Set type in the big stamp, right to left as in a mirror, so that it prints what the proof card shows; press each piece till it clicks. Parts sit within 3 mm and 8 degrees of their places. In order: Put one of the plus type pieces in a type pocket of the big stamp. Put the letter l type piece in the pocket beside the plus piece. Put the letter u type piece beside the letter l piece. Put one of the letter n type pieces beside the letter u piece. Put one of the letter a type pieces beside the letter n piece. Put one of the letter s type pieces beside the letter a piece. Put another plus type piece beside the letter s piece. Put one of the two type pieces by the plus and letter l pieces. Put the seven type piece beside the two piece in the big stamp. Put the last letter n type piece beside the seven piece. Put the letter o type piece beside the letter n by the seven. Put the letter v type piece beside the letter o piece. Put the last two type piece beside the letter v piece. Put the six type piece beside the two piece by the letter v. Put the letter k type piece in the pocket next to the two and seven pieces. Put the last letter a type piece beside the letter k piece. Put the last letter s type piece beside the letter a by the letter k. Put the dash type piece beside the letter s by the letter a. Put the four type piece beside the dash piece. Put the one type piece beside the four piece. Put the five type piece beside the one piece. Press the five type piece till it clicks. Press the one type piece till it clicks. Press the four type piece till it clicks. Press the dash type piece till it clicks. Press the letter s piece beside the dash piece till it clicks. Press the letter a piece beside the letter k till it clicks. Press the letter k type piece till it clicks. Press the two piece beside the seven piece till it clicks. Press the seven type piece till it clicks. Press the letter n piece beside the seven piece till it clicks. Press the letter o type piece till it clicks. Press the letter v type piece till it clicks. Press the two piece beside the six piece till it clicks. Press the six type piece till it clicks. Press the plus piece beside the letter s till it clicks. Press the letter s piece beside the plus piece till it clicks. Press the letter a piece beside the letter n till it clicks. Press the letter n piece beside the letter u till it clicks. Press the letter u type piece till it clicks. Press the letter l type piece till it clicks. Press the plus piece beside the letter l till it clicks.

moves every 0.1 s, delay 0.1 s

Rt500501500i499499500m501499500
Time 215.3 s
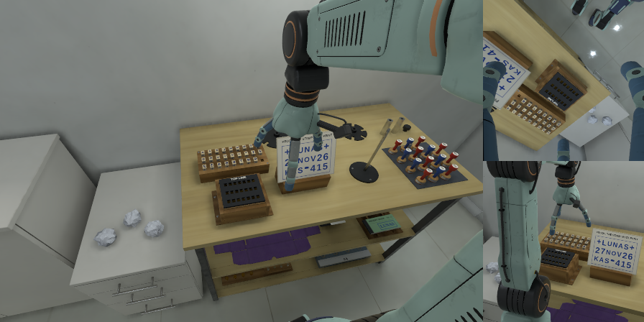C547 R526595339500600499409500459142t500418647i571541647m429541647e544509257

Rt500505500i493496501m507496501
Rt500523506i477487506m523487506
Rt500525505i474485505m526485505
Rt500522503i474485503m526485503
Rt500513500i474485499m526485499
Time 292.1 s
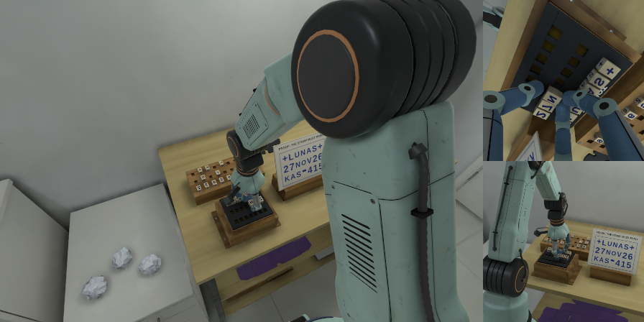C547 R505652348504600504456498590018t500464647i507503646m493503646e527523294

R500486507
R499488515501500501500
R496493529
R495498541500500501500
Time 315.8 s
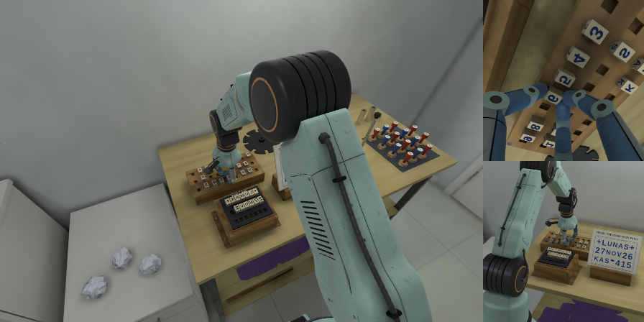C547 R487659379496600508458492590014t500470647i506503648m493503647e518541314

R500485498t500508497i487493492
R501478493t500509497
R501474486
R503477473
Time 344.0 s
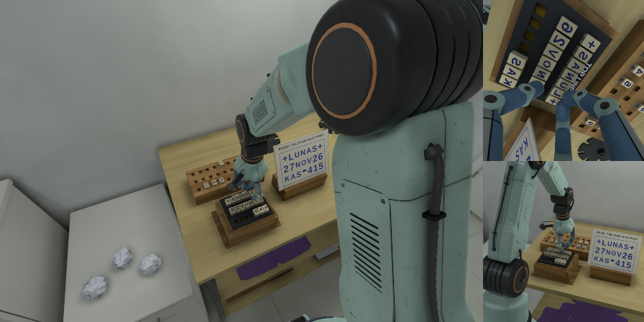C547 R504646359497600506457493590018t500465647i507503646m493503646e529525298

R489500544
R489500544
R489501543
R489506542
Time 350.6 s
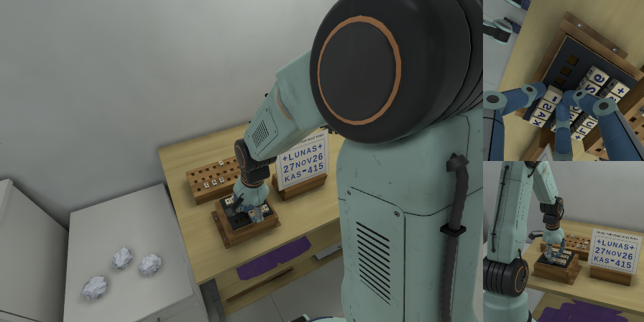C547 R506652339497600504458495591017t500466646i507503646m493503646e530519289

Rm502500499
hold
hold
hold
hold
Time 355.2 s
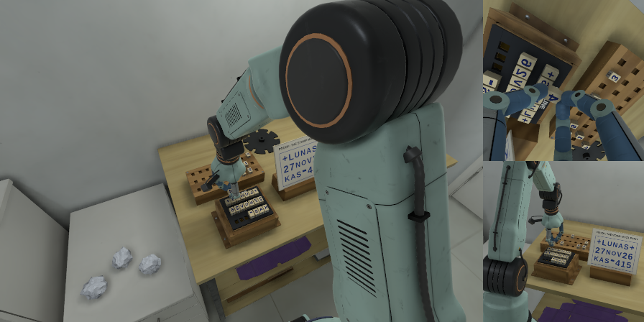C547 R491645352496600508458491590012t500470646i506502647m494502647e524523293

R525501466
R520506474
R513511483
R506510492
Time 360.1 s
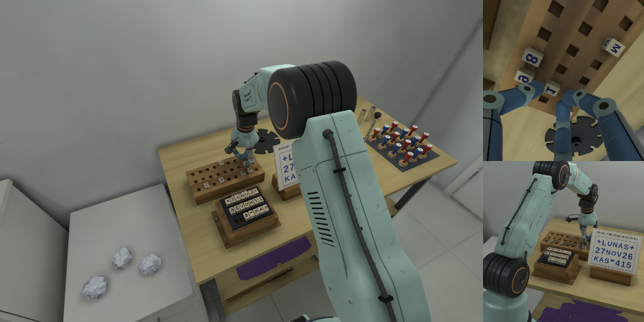C547 R501658398497600508459492591018t500465646i507503646m493503646e524549322

R499507500
hold
hold
hold
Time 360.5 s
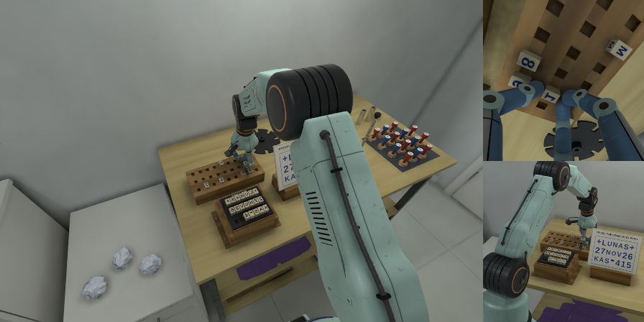C547 R501660398497600508459492591018t500465646i507503646m493503646e524550323

R501500498t500504500i497499500m503499500
R501501497
R501501497t500504501
Rt500504500
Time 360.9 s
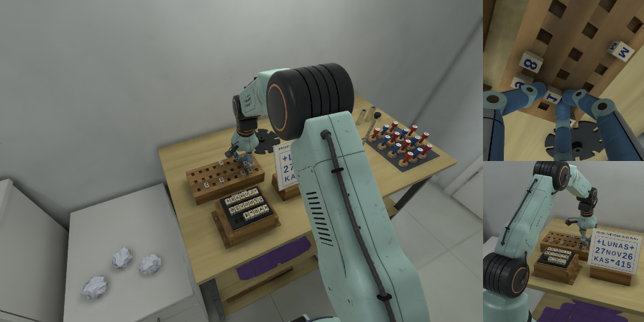C547 R502660397497600508459491591015t500469646i507503647m493503647e524549322

Rt500501500i495498498m505498498
R500500500t500503499i491495495m509495495
R500498500t500507498i487493492m513493492
R500495500
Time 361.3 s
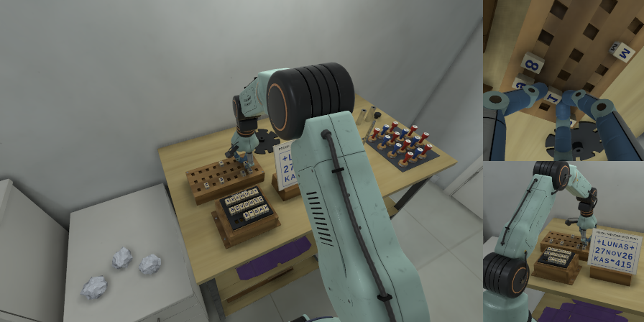C547 R502660397497600508459492591013t500470646i506502647m494503647e524549322

R500489500t500509497i486493492m514493492
R500484499
R500478494
R499474486
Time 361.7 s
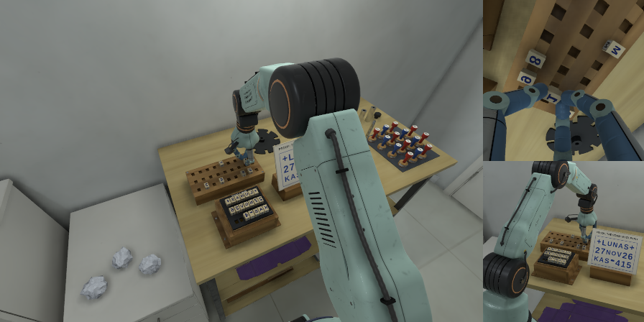C547 R502654396497600508459491591012t500470646i506502647m494502647e525547321

R498476472
R498483460
R497491453
R497497451
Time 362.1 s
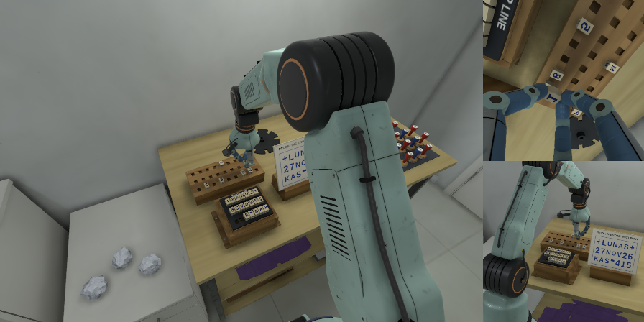C547 R501645380497600509459491591012t500470646i506502647m494502647e526532308

R497500450
R497500451
R497500451499500501500
R496500451
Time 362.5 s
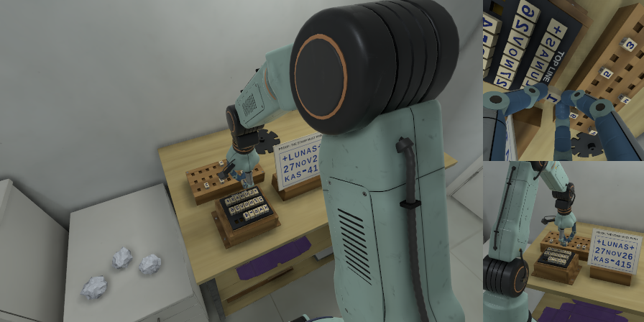C547 R500645361497600509459491591012t500470646i506502647m494502647e527525298

R496500451498500500500
R497501453
R498506463
R499511477
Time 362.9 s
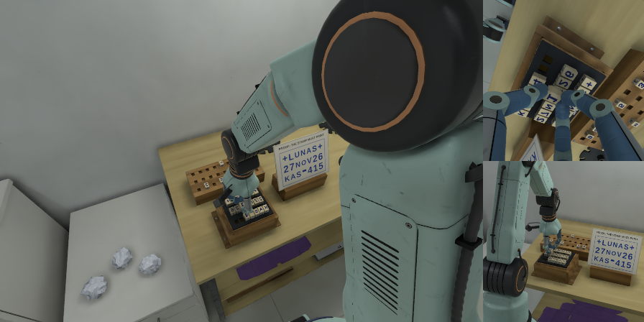C547 R499645340496600508459492591012t500470646i506502647m494502647e529518286

R499510490
R499507497
hold
R501501500
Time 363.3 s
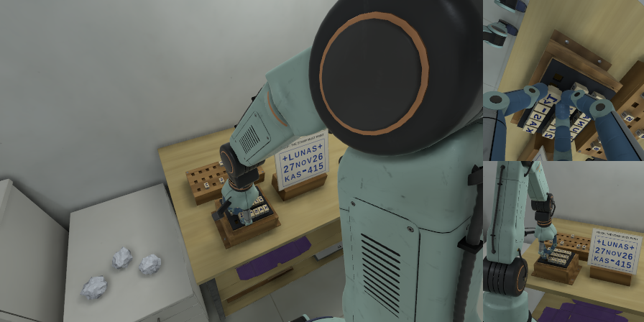C547 R498649335497600507459492591012t500470646i506502647m494502647e529518285

hold
R500500500
hold
R500503501499499499500
R500505501498498498500
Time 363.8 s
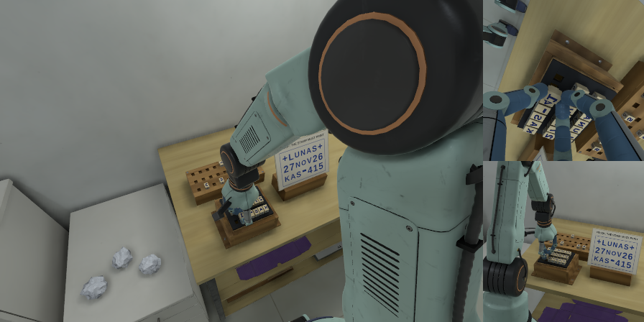C547 R498649335496600507459492591012t500470646i506502647m494502647e528518285

R500505501498499499500
R500503501
R500503500
hold
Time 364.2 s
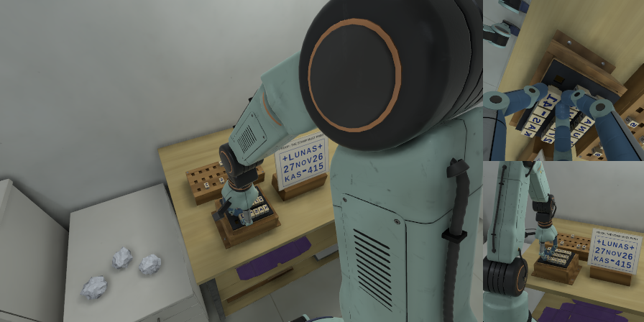C547 R498651336498600504458495590012t500470646i506502647m494502647e527519287

R500502500
hold
hold
hold
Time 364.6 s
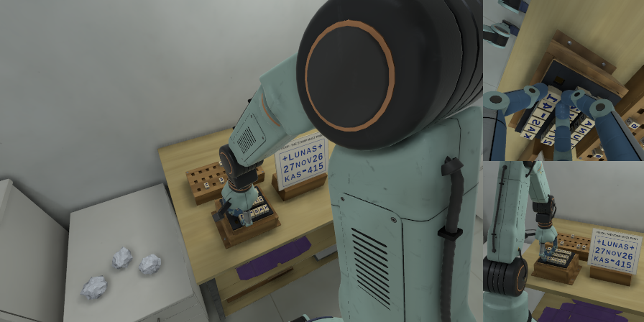C547 R498652336498600504458495590012t500470646i506502647m494502647e527520288

Rt500494500i502503500m498503500
Rt500495500
Rt500495500i501502500
Ri499501499m501501499
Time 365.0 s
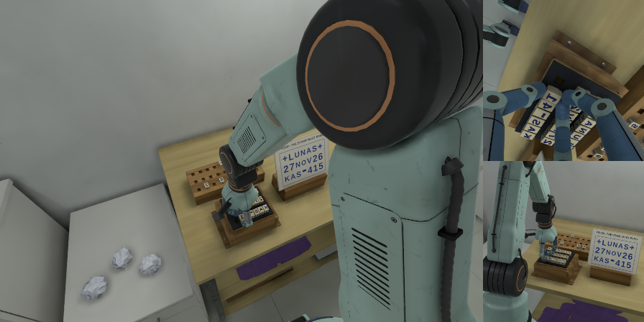C547 R498652336498600505458495590017t500466646i507503647m493503647e527520288

Rt500501500i498502499m501501499
Ri498503499m501502499
Rt500501500i498501499m502501499
Ri497500498m502500499
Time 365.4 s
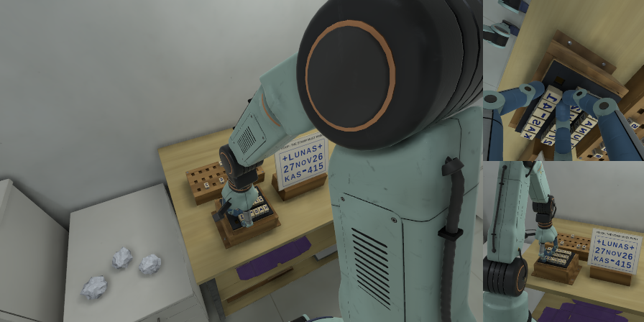C547 R498652336498600505458495590017t500466646i507503646m493503646e527520288

Rt500499500
Ri498500499
hold
Rt500499500
R500499500
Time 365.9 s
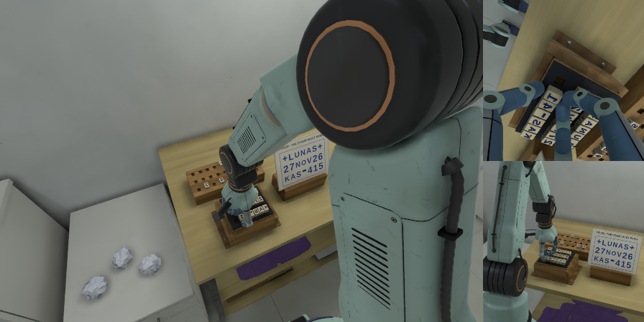C547 R498652336498600505458495590018t500465646i507503646m493503646e527520288

R500494500
R500489501
R497487506
R494489514
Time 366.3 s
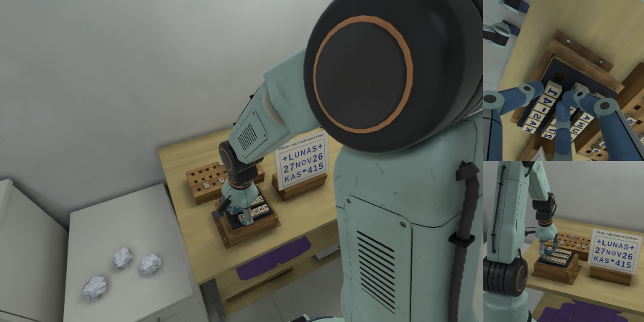C547 R498648337498600505458495590018t500464646i507504646m493503646e528518286

R489494526501500500500
R484498536
R482500540
R483500541501500501500
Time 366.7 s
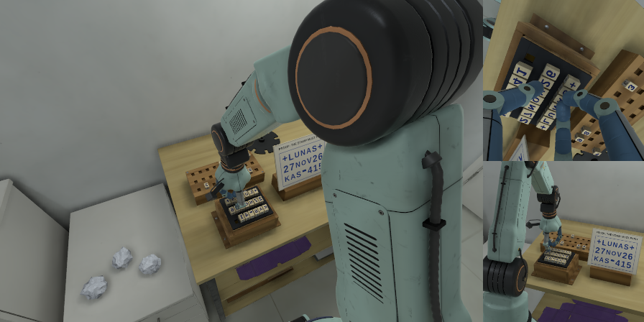C547 R493646349498600505458494590018t500464646i507504646m493503646e526521291

R483500540
R483501540
R483506540502500500500
R484512537
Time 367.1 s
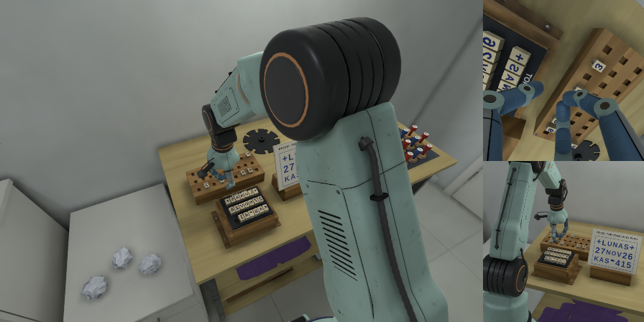C547 R485647367497600506458494590018t500464646i507504646m493503646e521529301

R488519527502501501500
R493524516
R497522507
R499516502
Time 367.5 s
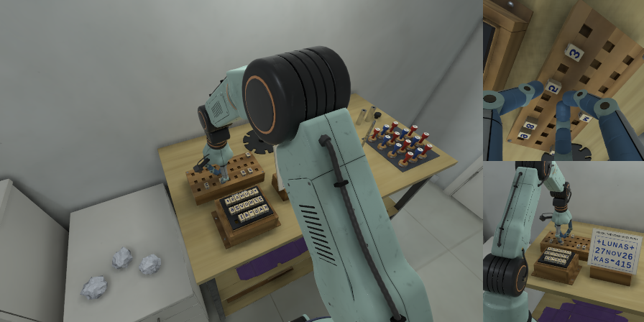C547 R480656377497600508459492591018t500464646i507504646m493503646e515541312

R500511500
R500507500
hold
hold
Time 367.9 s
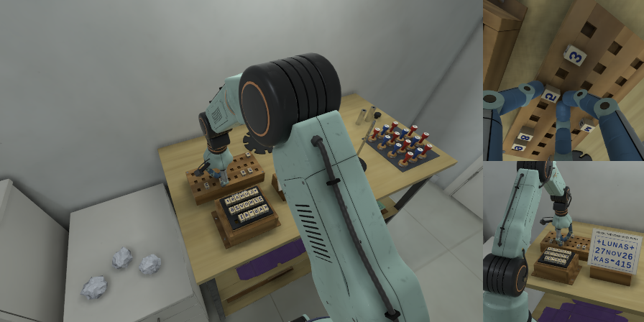C547 R480660377497600508459491591018t500464646i507504646m493503646e515542313

hold
R501500498t500504501i497499501m503499501
R501501497500499500500
Rt500505500i497498500
Rt500506500m502499499
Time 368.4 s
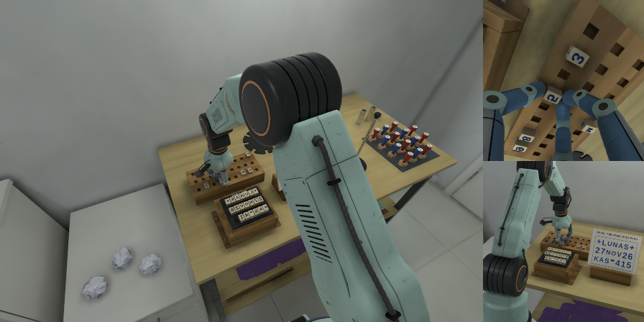C547 R480660376496600508458491590016t500467647i507504648m493503648e515542313

Rt500506500i497499499
R500499500t500502499i495498497m505498497
R500497500t500505498i491495495m509495495
R500495500t500508496i487493492m513492492
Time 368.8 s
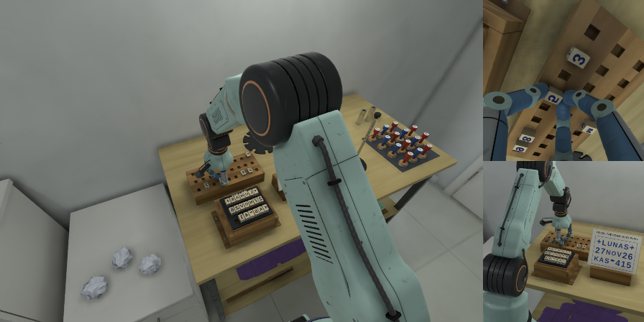C547 R480660376496600508458491590014t500470647i506504648m493504648e515542312

R500490500t500509497i487492492m514492492
R501485499t500509497i487493492m514493492
R502478494
R504474487
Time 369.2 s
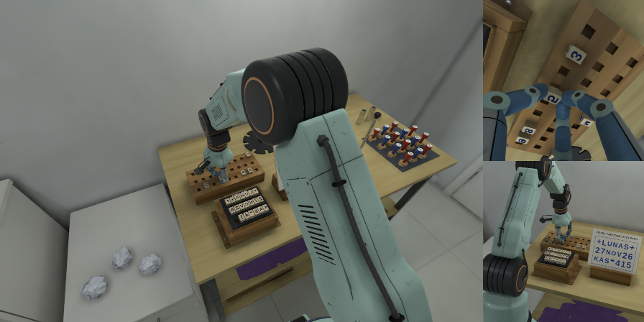C547 R480656376496600508458491590012t500471647i506502647m494502647e516539311

R508477476
R511483466
R513491461499501500500
R513497459
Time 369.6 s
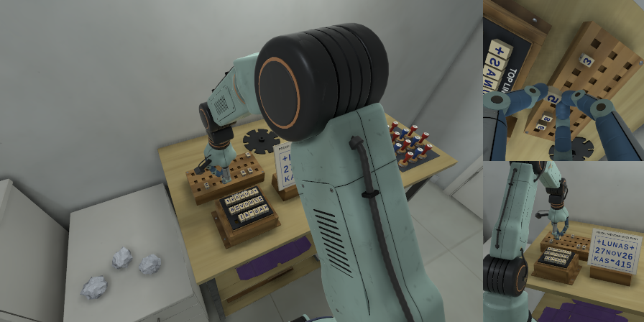C547 R484645364496600508458491590012t500471647i506502647m494502647e521527299

R513500458
R514500458
R514500459
R513502461
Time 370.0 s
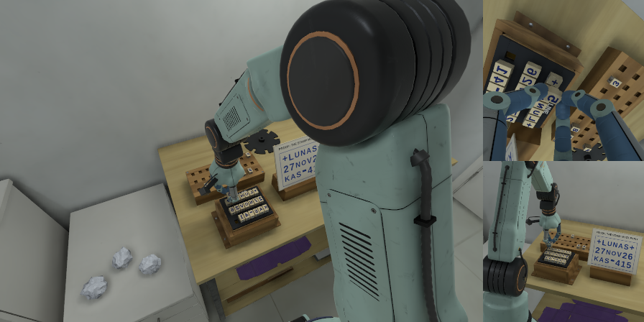C547 R491645346496600508459491591012t500471647i506502647m494502647e526520288

R510507469
R506510480499500500500
R503510490
R501507497
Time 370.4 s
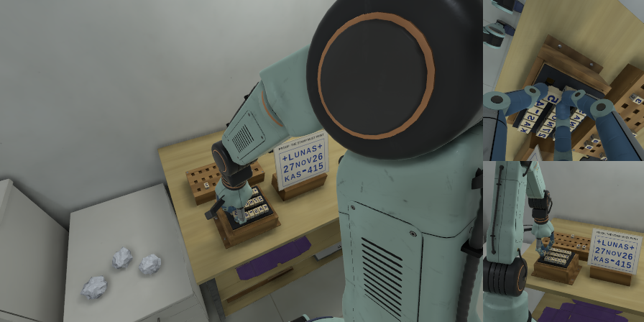C547 R495648334496600508458491591012t500471647i506502647m494502647e528518284

hold
R500501500
hold
hold
R500502501499500500500
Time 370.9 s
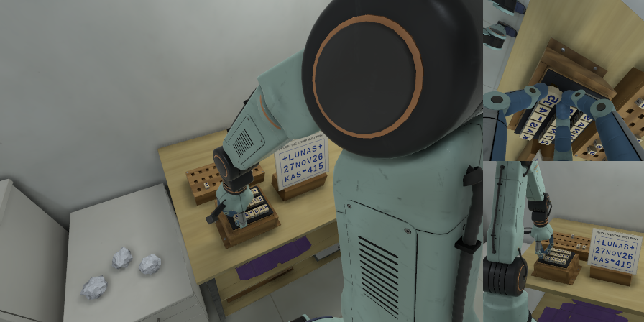C547 R495649334496600507458492591012t500471647i506502647m494502647e527518285

R500505501498500499500
R500505501
R500503500
R500502500
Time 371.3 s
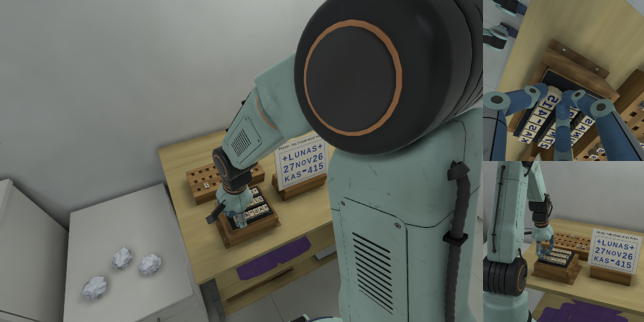C547 R495651334497600505458494591012t500471647i506502647m494502647e526519286

R500503500
hold
hold
hold
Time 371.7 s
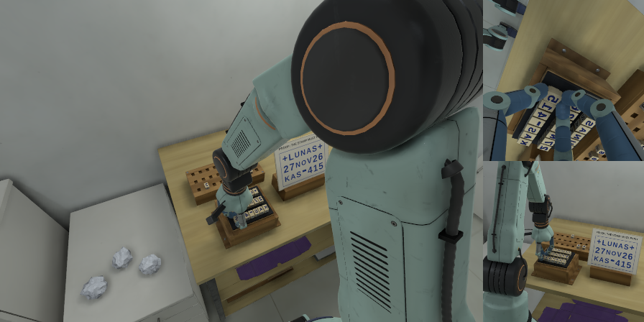C547 R495652334497600506458494591012t500471647i506502647m494502647e526519287

hold
Rt500495500i501502500m498502500
hold
Rt500495500
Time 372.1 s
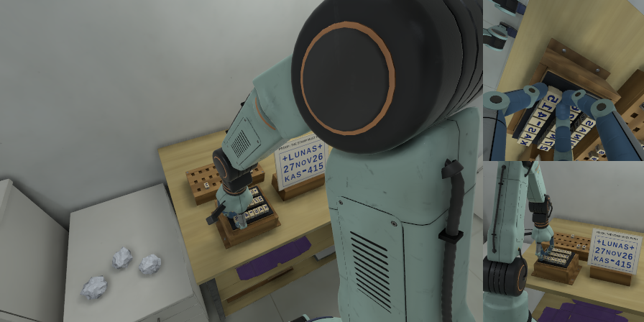C547 R495652334497600506458494591015t500468647i507503647m494503647e526519287

Rt500497500i499500499m501501499
Rt500499500m501501499
Rt500501500
Rt500501500i498500499m502500499
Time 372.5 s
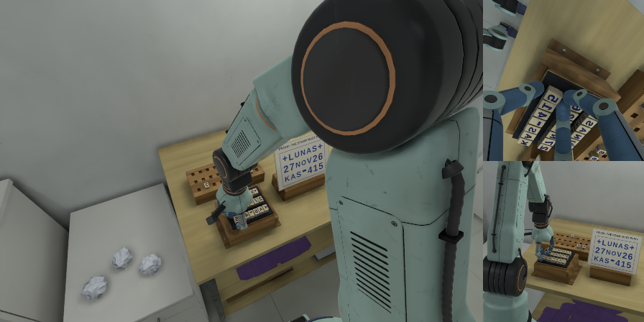C547 R495652334497600506458494591018t500465647i507504647m493504646e526519287

hold
Rt500499500
Ri498499499
hold
hold
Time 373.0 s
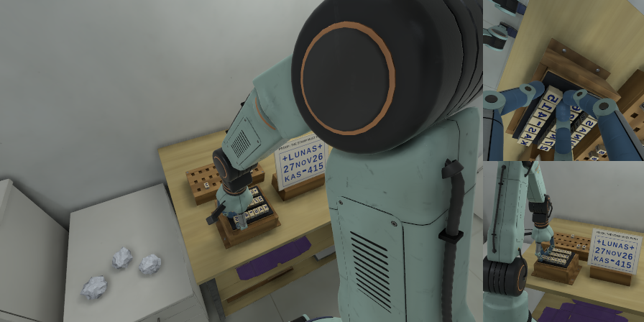C547 R495652334497600506458494591018t500465647i507504647m493503646e526519287

R500496500
R500491501
R498488505
R496488511501500500500
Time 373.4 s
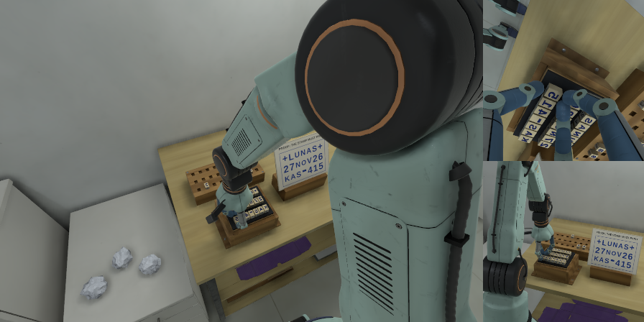C547 R495650334497600506458494591018t500465647i507503647m493504646e527519286

R494488516
R492489517501500501500
R495493511
hold
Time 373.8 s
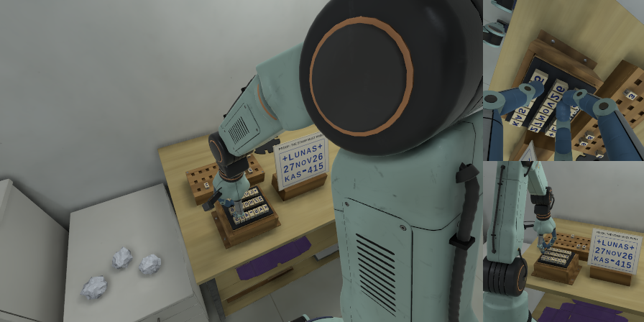C547 R492645340496600507458492591018t500465647i507503647m493504646e527519286

R500500500
hold
Rt500508500i511507500m488507500
R500502500t500496500i527516500m473516500
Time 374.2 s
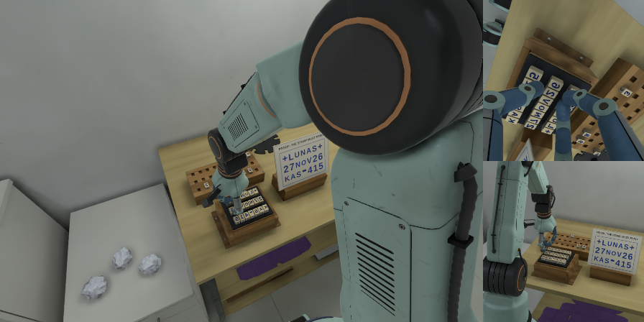C547 R492644341496600507458492591018t500465647i507504647m493504646e527519286

R500503500t500489500i531518500m469518500
R500504500
R500505500
R500506500
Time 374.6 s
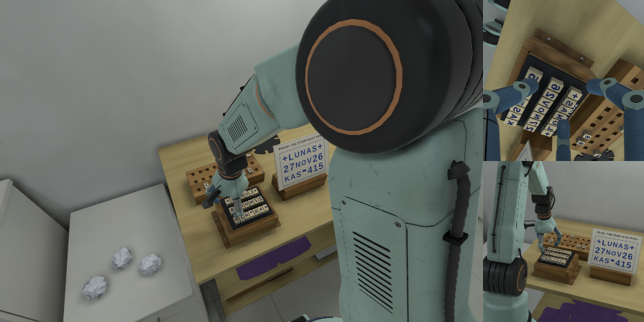C547 R492646341496600507458492591071t500456647i538521647m462522646e526519287

R500508500
R499513501
R499516502
R499512502
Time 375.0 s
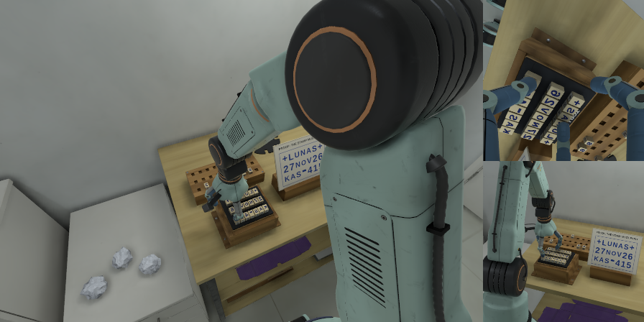C547 R491650341496600507458493591074t500455646i539522647m461522646e525521289

R500509502
R500501501
R502493500t500499502
R508492502
